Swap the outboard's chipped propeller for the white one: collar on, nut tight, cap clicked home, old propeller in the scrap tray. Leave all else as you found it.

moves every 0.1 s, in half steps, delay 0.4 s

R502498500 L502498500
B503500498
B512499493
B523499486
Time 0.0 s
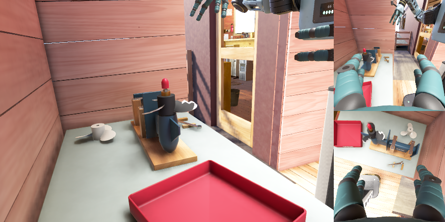C517 R539474477462590479444496583112t519434631i519566631m481566631r481434631e595453550 L574502356464507593593500536112t519566631i519434631m481434631r481566631e656519343

B534498479
B543497473
R494502496 B550496469
L498502500 B553496467
B554496467
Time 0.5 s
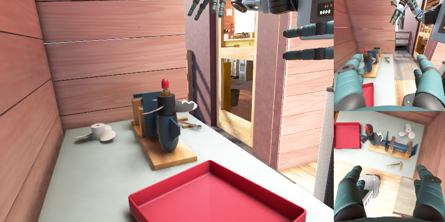C517 R535473478461590480446496584112t519434631i519566631m481566631r481434631e592453549 L566501356467507594594501533112t519566631i519434631m481434631r481566631e650519341

B553496467
B550496469
B543497473
B534498479
B524499485
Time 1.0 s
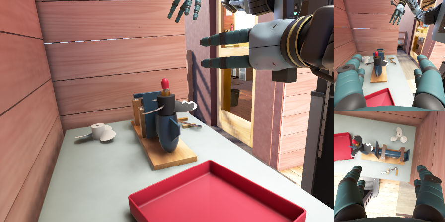C517 R515474479460590484456496589112t519434631i519566631m481566631r481434631e581453544 L534502355477507597597500523112t519566631i519434631m481434631r481566631e614519331

B513499492
hold
hold
hold
hold
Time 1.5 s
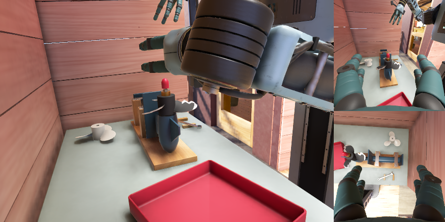C517 R499474483459590488464496593112t519434631i519566631m481566631r481434631e572453541 L506502358487507599599500513112t519566631i519434631m481434631r481566631e585519326

hold
hold
hold
hold
hold
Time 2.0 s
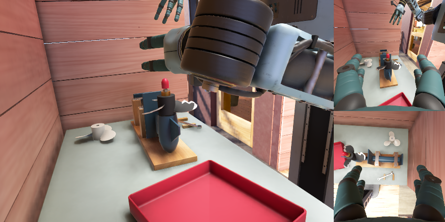C517 R500473484458590488464496593112t519434631i519566631m481566631r481434631e571453542 L506502358487507599599500513112t519566631i519434631m481434631r481566631e584519326

R502490500e496490500 L502490500e498490500
R500476498e496476500 L500476500e498474500
R502456500e496458500 L502456500e498458500
R504440500e494448500 L504440500e498446498
R504430500e490444501 L504430500e496442498
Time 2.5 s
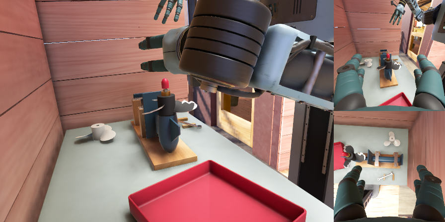C517 R500473484458590488464496593112t519434631i519566631m481566631r481434631e571453541 L506502358487507599599500513112t519566631i519434631m481434631r481566631e584519326

R504432500e490444501 L504434500e496442498
R502440500e494444500 L502440498e498444500
R502446498e498444500 L502446498e498444500
R502450500e504444500 L502450500e500444500
R504462500e508448499 L502462500e502450502
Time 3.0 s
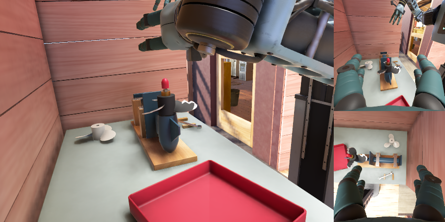C517 R500463484458590488464496593112t519434631i519566631m481566631r481434631e570446541 L506492358487507599599500513112t519566631i519434631m481434631r481566631e583511326

hold
hold
hold
hold
hold
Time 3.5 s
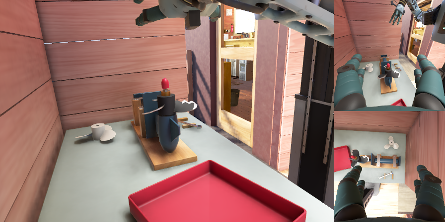C517 R500454484458590488464496593112t519434631i519566631m481566631r481434631e570435541 L506482358487507599599500513112t519566631i519434631m481434631r481566631e583500326

L502502506496500502500
L499516520484502507500
L495538544467504516500
L491566569446510532500
L488592587423518548500
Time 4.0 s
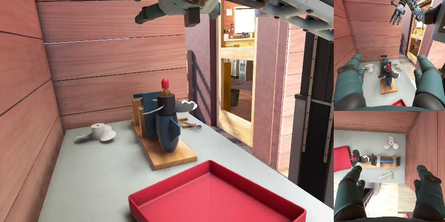C517 R500453484458590488464496593112t519434631i519566631m481566631r481434631e571433542 L506482358487507599599500513112t519566631i519434631m481434631r481566631e583498326

L489612597405528567500
L491620599390540586500
L495614595383556603500
L497592590380570617500e494500502
L500562586383584625500e494502504
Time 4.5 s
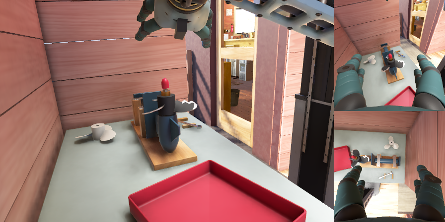C517 R500453484458590488464496593112t519434631i519566631m481566631r481434631e571433542 L504494369489536593598522503112t519566631i519434631m481434631r481566631e583498327

L504526588389592626500e496502506
L511492593399594624500e496502504
L521466595410590615500e498500504
L531448592425582604500e500502502
L536442582442568586500e502502502
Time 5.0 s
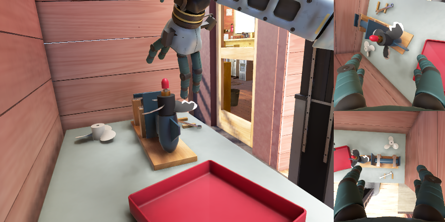C517 R500453484458590488464496593112t519434631i519566631m481566631r481434631e571433542 L502515387472582550548557434112t519566631i519434631m481434631r481566631e581498327

L535448564457552567500e502502500
L527462542473534544500e502500500
L518478523486518525500
hold
hold
